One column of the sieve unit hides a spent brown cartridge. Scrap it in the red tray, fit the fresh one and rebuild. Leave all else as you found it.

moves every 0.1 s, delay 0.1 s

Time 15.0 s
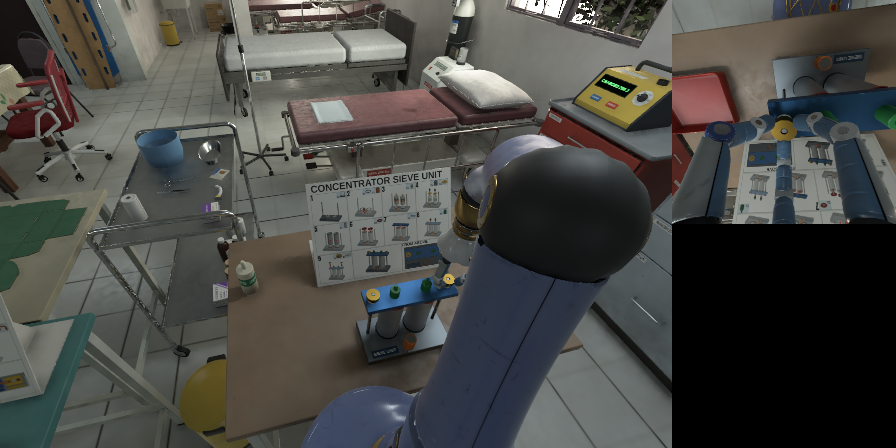C544 R564639357500600500401500517024t500480645i518510645m483510646e540534292

R500499499500443500500t500507497i491493495m511496495
R500499499500465500500t500502499i497498499m504499499
Rt500499500i501500500m499500500
R501499499500500500500t500499500i501501500m499501500
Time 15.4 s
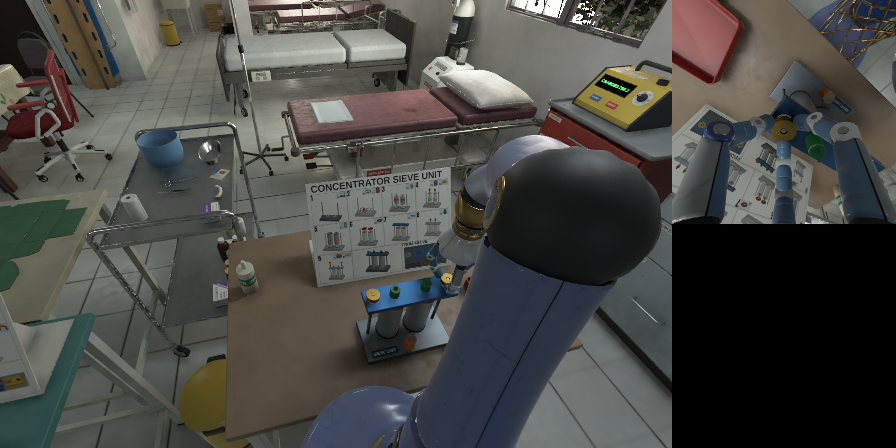C544 R564639357500600500407500464026t500478646i518511646m482510646e541534292

R501499499500503500500t500499500i502501500m499501500
Rt500498500i502501500m499501500
R500500500m500501499
Rm500501499
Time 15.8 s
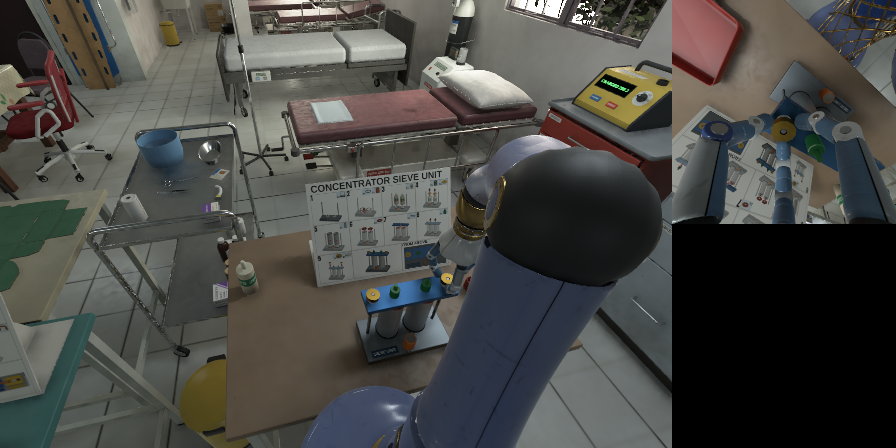C544 R564639357500600500406500467031t500476646i520512646m480511646e541534291

hold
R500499500500504500500
R500496500500525500500
R500492500500548500500
R500489500500559500500
